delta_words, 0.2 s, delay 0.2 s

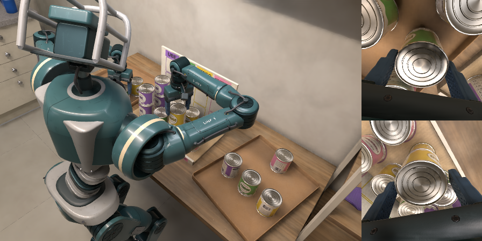R 35 737 827, 1 100 -1, -89 1 -46, 81. L -243 832 1060, -1 100 -1, 97 1 -26, 73. Base. Camera 914, 5 70 72, 100 -7 0

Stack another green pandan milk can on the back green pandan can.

R right 27 up 48 near 25 tipnear 1 ccw 7 tipright 1 L right 12 up 81 near 10 ccw 5 close 10 B500500500
